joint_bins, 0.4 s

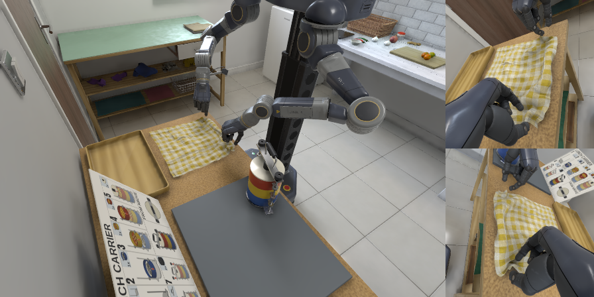R joints 75 52 -117 116 50 -50 -9, 346 -99 54, 0 0 -100, 52 86 0, 10, tips 14 27 124, 16 61 125, 6 44 70, -10 41 62, -22 39 57. L joints 77 64 -123 117 49 -40 3, 351 139 53, 0 0 -100, -63 77 0, 11, tips 13 -28 124, 16 -65 125, 6 -44 72, -10 -40 64, -21 -39 57. Torso joints 579. Base. Camera 772 743 707, -38 -61 -69, -86 51 2

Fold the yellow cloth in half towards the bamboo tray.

129 128 128 129 128 128 128 48 128 128 128 127 131 128 128 128 129 128 128 130 128 128 130 128 128 128 128 128 128 128 48 129 129 128 128 127 128 128 128 130 128 127 129 128 128 129 128 128 128 128
